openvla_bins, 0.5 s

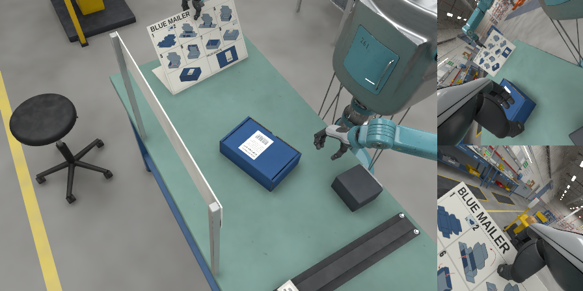R -114 -550 1454, -8 50 86, -77 -58 27, 28, tips 16 24 124, 21 67 126, 4 67 125. L 354 17 1127, -15 64 76, 59 67 -45, 40, tips 15 -19 125, 21 -74 125, 4 -74 125. Base. Camera 1135, 0 -56 -83

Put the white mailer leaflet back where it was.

128 128 128 128 128 128 53 128 128 128 128 121 127 128 123 128 128 128 128 128 128 128 107 128 128 128 128 128 128 128 128 128 128 128 128
